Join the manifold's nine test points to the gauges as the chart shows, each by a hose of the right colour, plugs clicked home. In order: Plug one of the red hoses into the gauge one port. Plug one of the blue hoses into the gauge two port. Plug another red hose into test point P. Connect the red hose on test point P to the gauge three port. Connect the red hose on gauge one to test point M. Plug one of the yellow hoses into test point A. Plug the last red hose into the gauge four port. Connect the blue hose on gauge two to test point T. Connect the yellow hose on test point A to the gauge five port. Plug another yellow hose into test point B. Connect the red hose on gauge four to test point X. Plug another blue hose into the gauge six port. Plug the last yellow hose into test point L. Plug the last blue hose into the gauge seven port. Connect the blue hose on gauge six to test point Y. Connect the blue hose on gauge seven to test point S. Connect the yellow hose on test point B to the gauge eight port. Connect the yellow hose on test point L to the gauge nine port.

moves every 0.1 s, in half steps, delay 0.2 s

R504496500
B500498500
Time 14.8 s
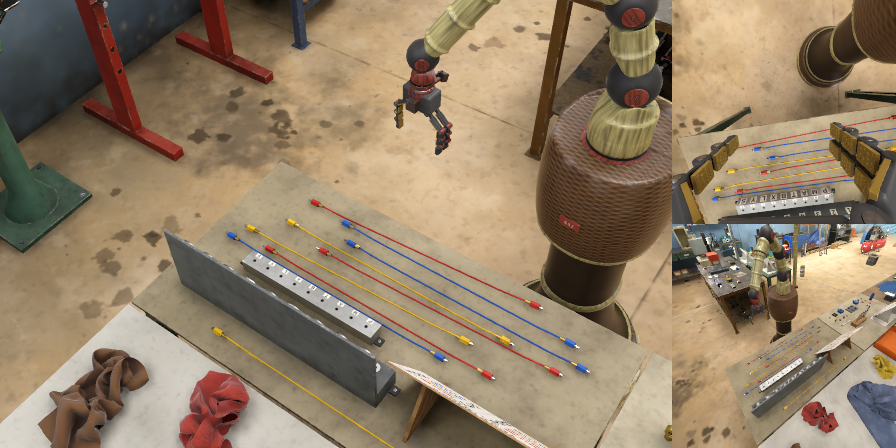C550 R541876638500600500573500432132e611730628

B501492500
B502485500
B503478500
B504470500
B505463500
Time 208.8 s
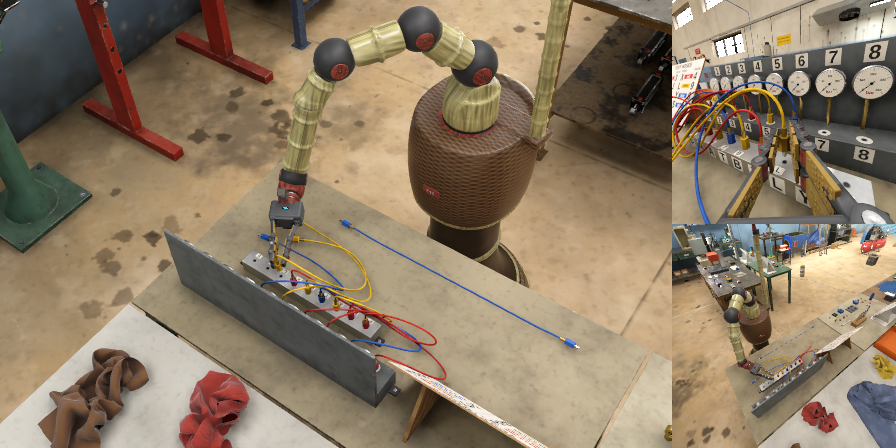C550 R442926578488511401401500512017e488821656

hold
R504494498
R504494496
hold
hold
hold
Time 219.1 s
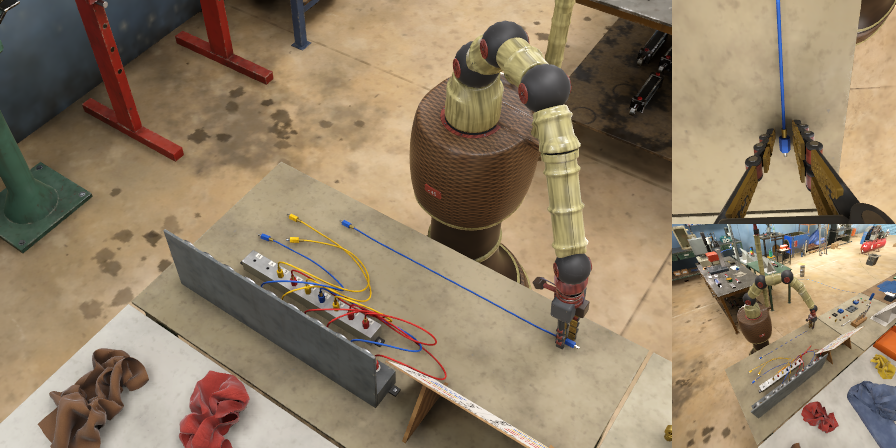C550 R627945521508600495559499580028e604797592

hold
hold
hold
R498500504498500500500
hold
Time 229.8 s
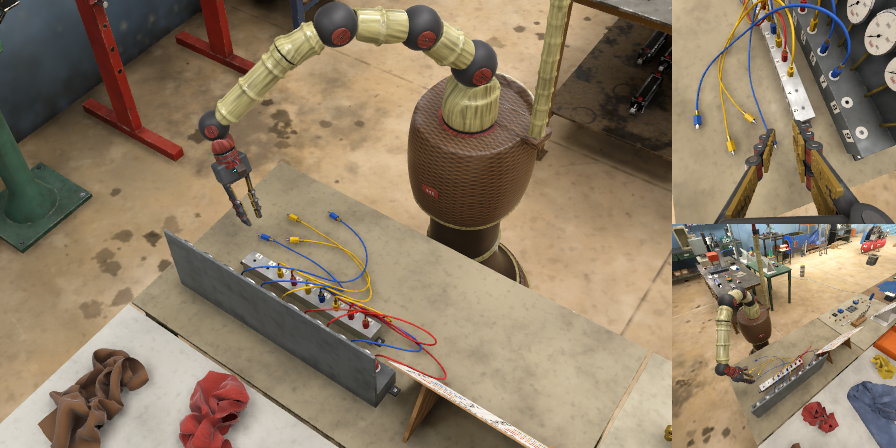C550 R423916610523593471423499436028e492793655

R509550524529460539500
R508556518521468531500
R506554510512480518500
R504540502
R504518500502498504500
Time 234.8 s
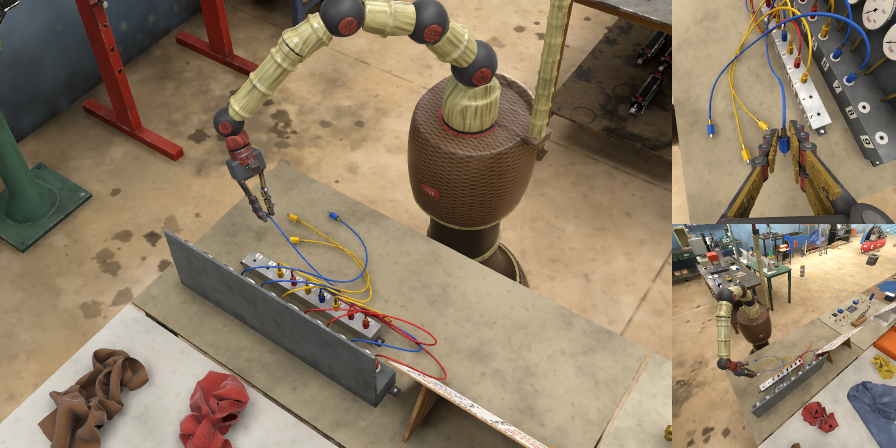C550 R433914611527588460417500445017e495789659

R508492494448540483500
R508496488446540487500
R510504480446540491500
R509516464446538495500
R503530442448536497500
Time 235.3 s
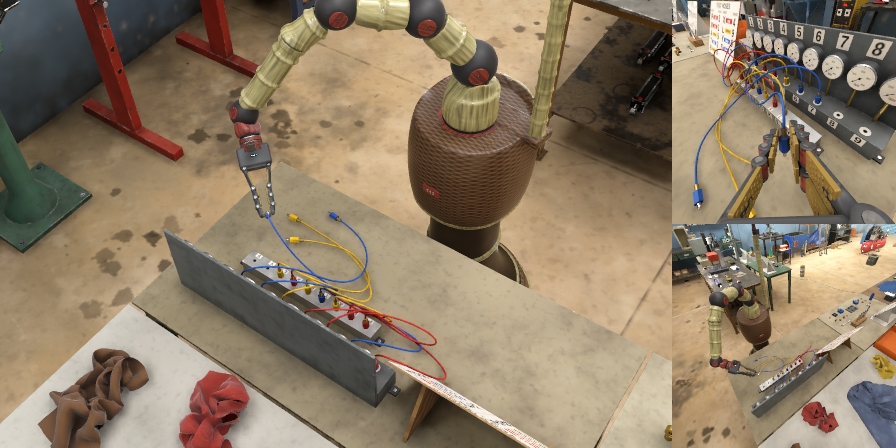C550 R434911610518553417402500479017e490795673

R500544424456532499500
R496550414470524501500
R496548420482516504500
R499538440490508502500
R501524464
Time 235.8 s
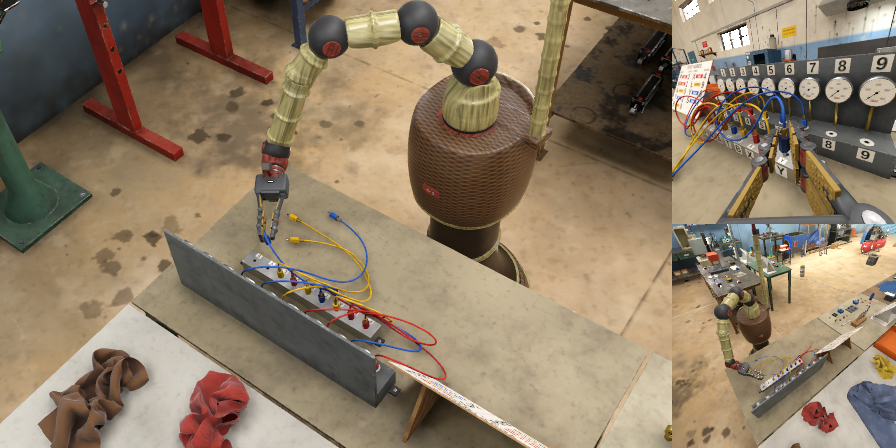C550 R433920593492515401400501508017e485816668

R502508486
hold
hold
hold
hold
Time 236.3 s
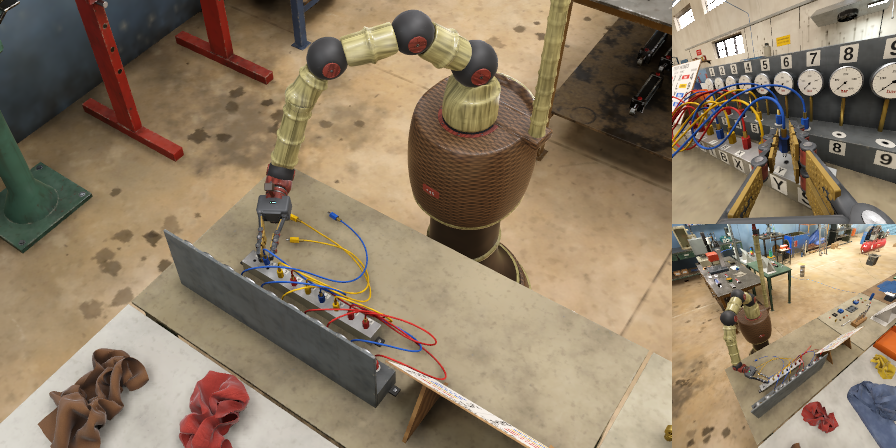C550 R433926584489510401401501511017e483824661

hold
hold
R504496498
hold
hold
hold
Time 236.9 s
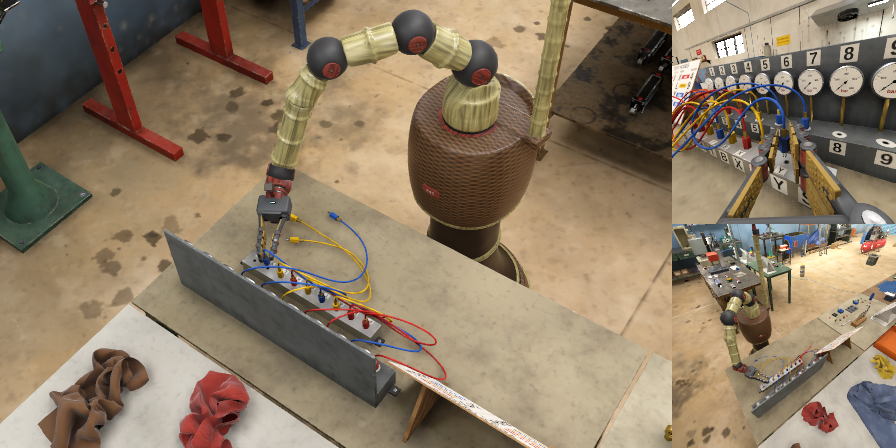C550 R433926584489511401401501511017e483824661

R500502502
R500510504
R500512504
R502508502500502502500
R504508500
R506510500
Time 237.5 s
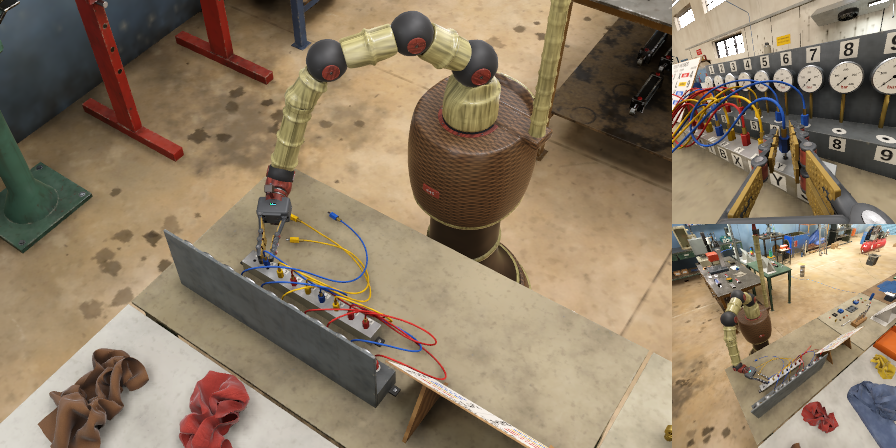C550 R432928584489510401401501511017e483826661

R506514500
R506520500
R508522500
R508524500
R508524500
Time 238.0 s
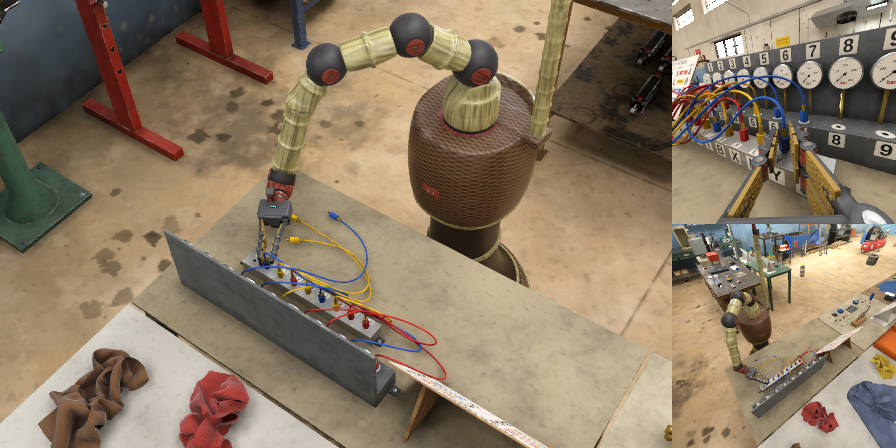C550 R432931584488509401401499512017e482829661

R508518500504500496500
hold
R508516500
R506510500
R504502498
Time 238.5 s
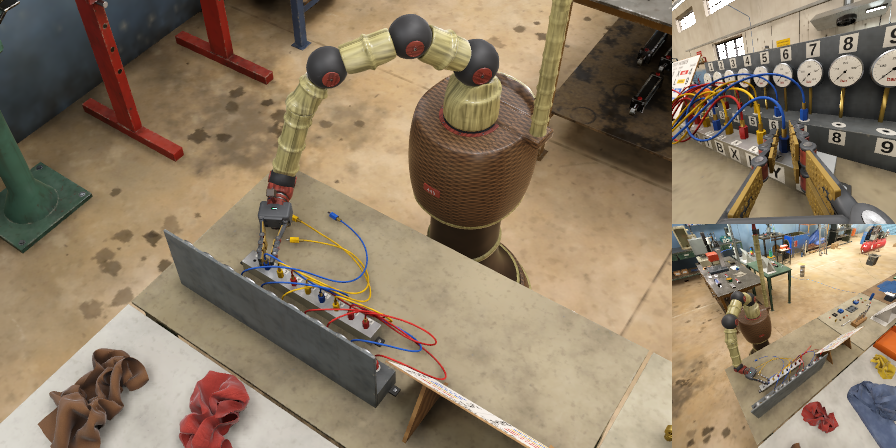C550 R432932584488508401401499512017e482832661

R504498498
R504494500
R504494500
hold
hold
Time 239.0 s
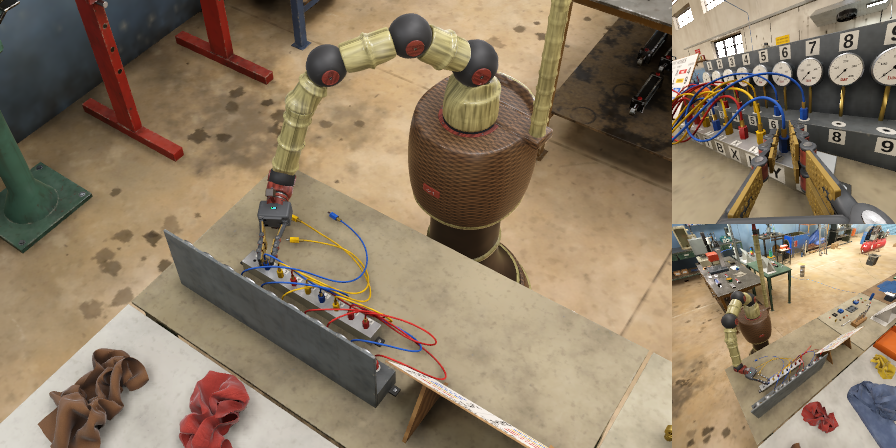C550 R432932584488510401401500512017e482830661

hold
R502494500500500500511
hold
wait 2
R504496500
hold
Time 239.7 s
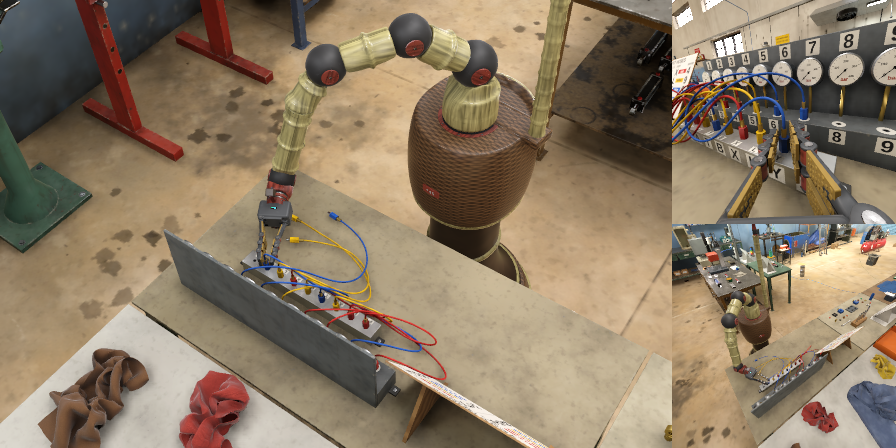C550 R432932584488510401401500512020e482829661

R504496504
R505492524
R509486550502498500500
R514470576504496500500
R518454592508492500500
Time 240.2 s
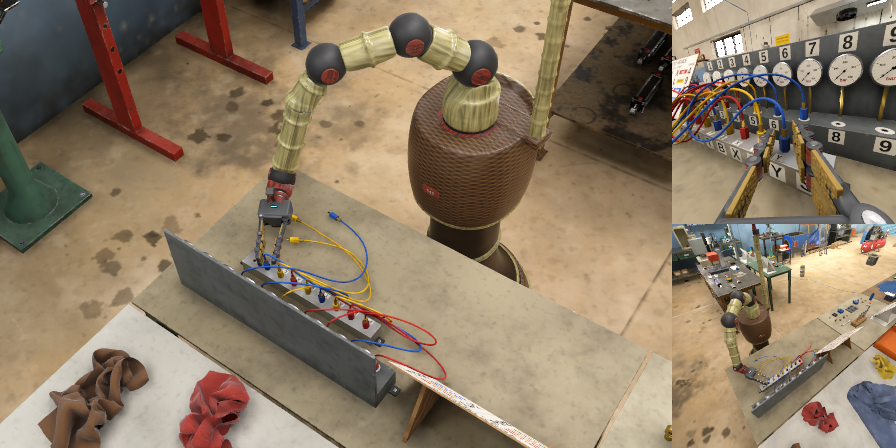C550 R433931586488510401401500512028e482828663

R524442599516486498500
R528436593526478499500
R534444577540470501500
R541456561548466501500
R543468547552464505500
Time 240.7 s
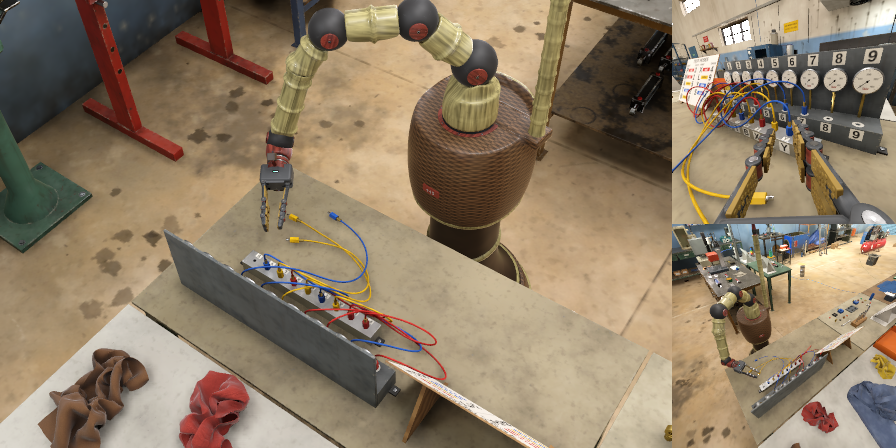C550 R437920610497523403400500503028e486811679

R543480537556462509500
R545488529556462511500
R547492525556464515500
R551496523554464519500
R552498521551464523500
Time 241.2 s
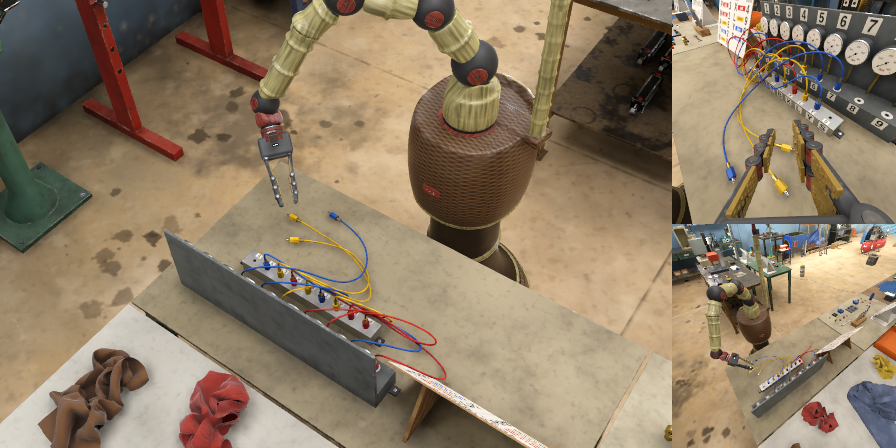C550 R449914623521565427404500472028e498786677

R555504523551466525500
R557508523551468527500
R557516525549468531500
R557524525545470533500
R553538523539472533500
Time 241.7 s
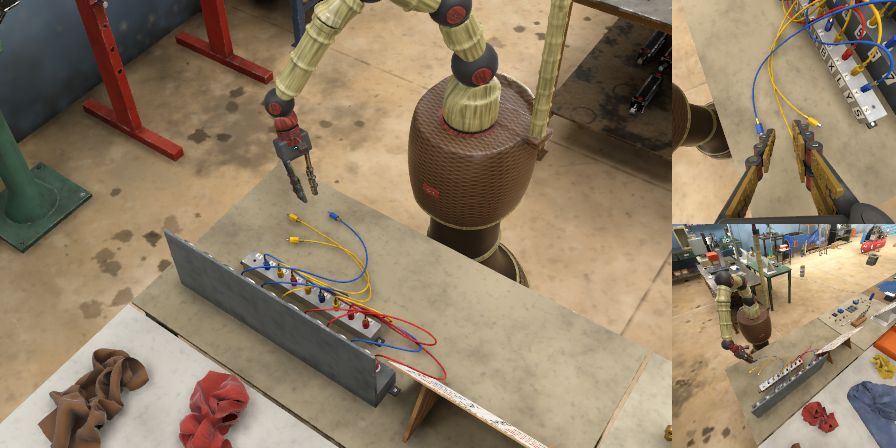C550 R463916630519594473417500444028e514769665

R546552519531476529500
R532556511520484518500
R518550502510492510500
R508530500
R504510502
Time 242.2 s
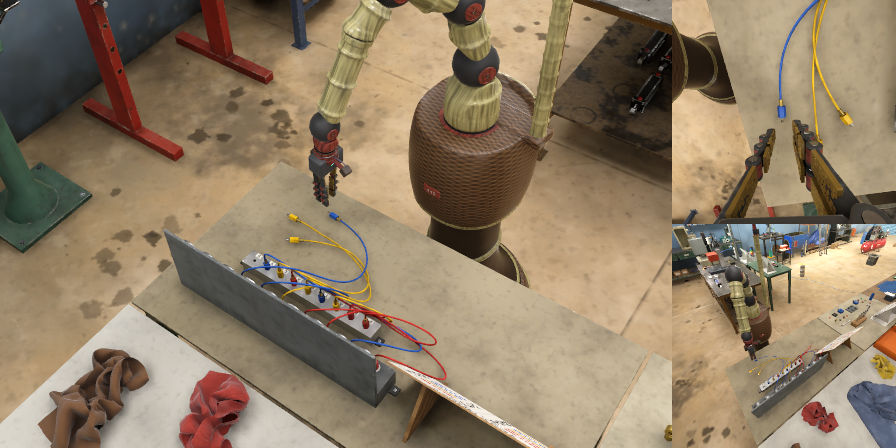C550 R475928636495600506431500427028e524768654

hold
hold
hold
hold
hold
